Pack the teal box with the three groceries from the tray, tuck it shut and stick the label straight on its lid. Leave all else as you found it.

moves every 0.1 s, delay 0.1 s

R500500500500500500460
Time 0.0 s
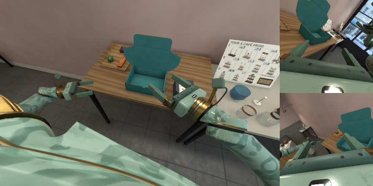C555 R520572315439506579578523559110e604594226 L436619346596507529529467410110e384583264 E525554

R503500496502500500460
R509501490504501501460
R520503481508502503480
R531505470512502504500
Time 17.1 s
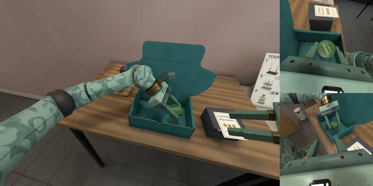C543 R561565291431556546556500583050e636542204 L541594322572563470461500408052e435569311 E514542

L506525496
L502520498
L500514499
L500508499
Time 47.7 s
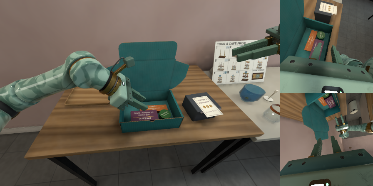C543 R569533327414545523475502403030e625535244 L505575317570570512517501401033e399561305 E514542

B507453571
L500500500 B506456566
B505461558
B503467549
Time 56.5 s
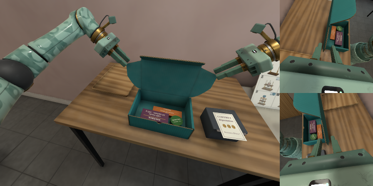C543 R572559340430568521525496597030e618541259 L487559362571568484475504403030e413542311 E514542

R488511503 L513512496
R493507501500502500478 L508508497500497500478
R496503498499517499500 L504504496500483502500
R497501495499532498500 L500501494500468503500
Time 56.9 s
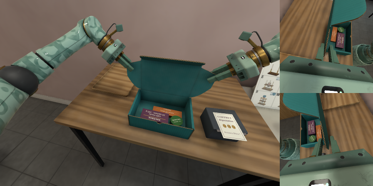C543 R568564341430568522526496596026e617544260 L492563361572568486477504403015e414547311 E514542

R496498491500533499500 L499498491500467501500
R496498491500528501497 L499498491500472499500
R495500493500525501500 L501499492499475498500
R496500494500523501505 L500499492499477498500
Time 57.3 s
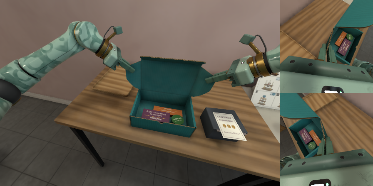C543 R566564339449569551568496573003e625547249 L492564358569569521525504403007e402551305 E514542

R498499495500514501500 L500499494500486499500
hold
L500500500499499500500
R501500500499501500500
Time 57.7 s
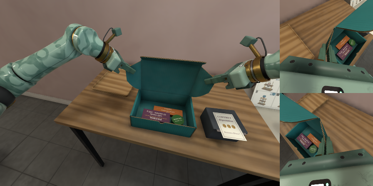C543 R566564337458568559579496561003e627547246 L493564356566568532540504409007e399552303 E514542

hold
R499499499
hold
R499499499500504500500 L500499498500496500500
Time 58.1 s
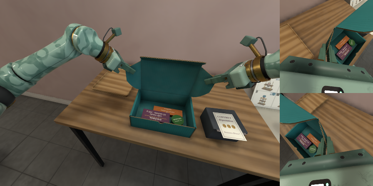C543 R566564337458569559580497560006e627547246 L493564356566569531540503409007e399552303 E514542

R496499496500513500500 L501499495499486500500
R493499494499521501500 L502499493499478500500
R492499494500524501500 L503499492500475500500
R492499495500524501503 L504499492500475500503
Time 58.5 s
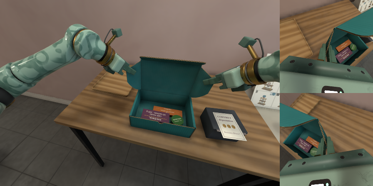C543 R564564336471569566591498542007e626546247 L493564354557569544560502420006e399551304 E514542

R493499496498525500500 L505499493498475501500
R492499497497524500504 L505500494497477502504
R491499498497521500500 L506500494497480501500
R490499498498516500505 L508500493498484501505e521484511
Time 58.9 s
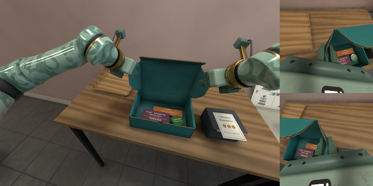C543 R561564335495571571600499508014e622542254 L495564352538571559584501445014e405548308 E514542

R488499498499512500500e486486517 L510500492499488501500e519483509
R487499498499507500506e488487514 L511499492500493501507e515486507
R487499499 L510499492500498500500e511490504
R489500499500497500508 L509500493500503500507e504495502
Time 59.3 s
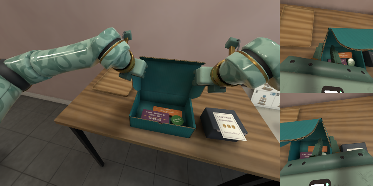C543 R556564334505572569600500493026e616537261 L499564349529572564591501458026e413542311 E514542

R491499499501490500500 L508500494501510500500
R493499497502484499508 L506500494501516500508
R494499497502480499500 L504499494502521499500
R495499496503477500506 L502499494502523498506
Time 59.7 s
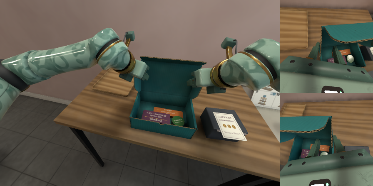C543 R553564334494571570600498510043e617538260 L502564347539571559583501444043e412542311 E514542

R497500495504476501500 L500500494503524498500
R499500495504480501500 L500500495503521498500
R499499497502489501500 L500499496
L500499498500504499500
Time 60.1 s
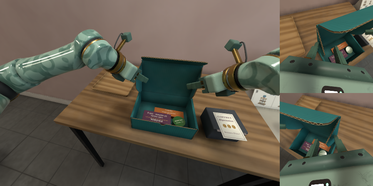C543 R552564332473567569592497539049e623544253 L502564345557568547562503422049e403547307 E514542

hold
hold
hold
R497500495502488505517 L501500498500503500506
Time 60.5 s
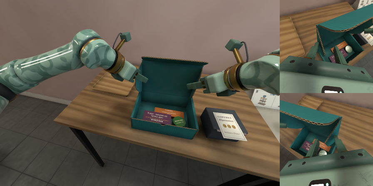C543 R552564332472567568592498540049e623545252 L502564345558567546561502421049e402548306 E514542

R495499491503478511535 L501500496500507500500
R496497489503477518500 L501499496500511500500
R496494489500480522517 L500500497500513501500
R496489490494485526500 L498500498500514501500
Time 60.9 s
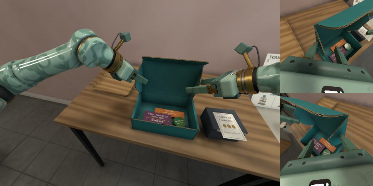C543 R550563328442557559576512563098e627550244 L502564344562567539551502414055e401548305 E514542

R497485491488489529508 L498500498500514500500
R499482495480492530500 L499500498500514500500
R501480500472495529500 L499500498500514500500
R502481506465500526500 L499500499500514501500
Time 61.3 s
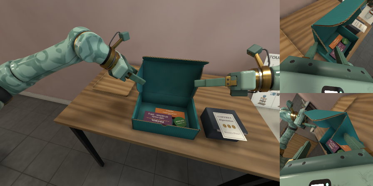C543 R550558326418539541557548567110e627558242 L501564343568568528535503406056e399549304 E514542

R502483512459504523500 L499500499500513501500
R502486517455508517500 L500500499500512501500
R501490520453511511494 L500500499500512500500
R499497522452515505500 L499500499500511500500
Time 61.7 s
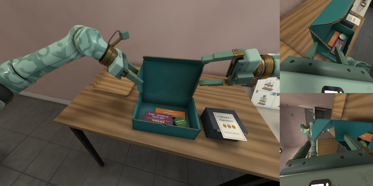C543 R552550332408529527534593514110e623557250 L500564343572568514515504401055e400549304 E514542

R499504521452517501485 L498500499500510501500
R501510516455518498500 L499500499500509501500
R504515510460517496486 L500500498499508500500
R506515504467515499500 L500500498499505500500
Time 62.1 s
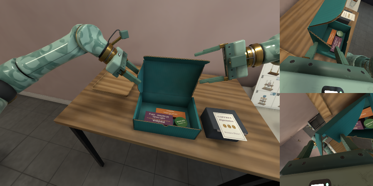C543 R553552340414545524527580446077e618548258 L499564343573569504501504400055e401549305 E514542

R505513499475513503496 L500500498500503501500
R501510492490506502500 L499502494501502501500
R497507485503498499500 L499503488501502500500
R494506481511493496500 L498505484
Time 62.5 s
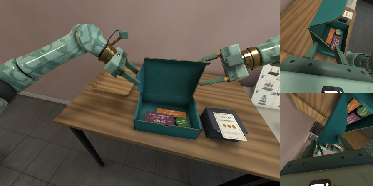C543 R555557339416550522517563424072e618546259 L499564342573569501497505400055e401549305 E514542

R493507480515491496500 L497507482500501500500
R492509479517490496500 L497510480
R492510478517490495504 L497511480500501501500
R492510480514491496500e508504486 L498511482
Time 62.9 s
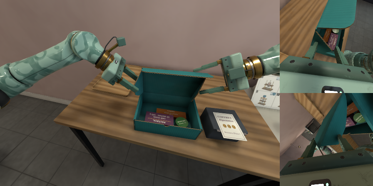C543 R552561330416550522530576443072e622549252 L498568335573568501496505400055e397551302 E514542

R494510484511493497500 L498510485500501500500
R496506491506496498497 L499506491
R498503496502498499500
L500500499
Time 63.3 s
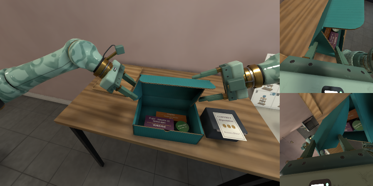C543 R550564325416550523537582456074e625551248 L497571330573568500495506400055e394553300 E514542

hold
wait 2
R498499500502499499511
R497497499506499499500
R497496498510500498500 L500500499500501500500
